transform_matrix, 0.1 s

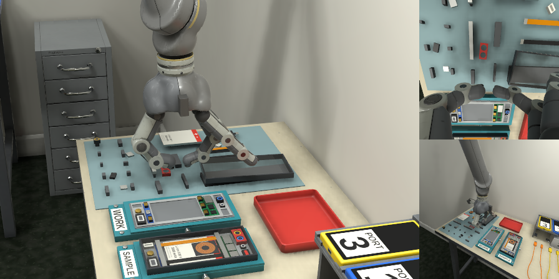R 517 -239 47, 3 -1 -100, 98 -19 3, 12, tips 0 -19 157, 30 116 164, 0 16 160, -30 122 159. Base. Camera 130 -1182 590, 38 81 -44, 91 -42 1
matrix: 0.195 0.980 0.027 0.517 0.981 -0.195 -0.008 -0.239 -0.003 0.028 -1.000 0.047; gripper: 0.012; thumb: 0.000 -0.019 0.157; index: 0.030 0.116 0.164; middle: 0.000 0.016 0.160; ring: -0.030 0.122 0.159
base: 0.000 0.000 0.000

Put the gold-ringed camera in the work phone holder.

matrix: 0.194 0.981 0.022 0.497 0.981 -0.194 -0.005 -0.187 -0.001 0.022 -1.000 0.047; thumb: 0.000 -0.019 0.158; index: 0.030 0.121 0.159; ring: -0.030 0.125 0.156
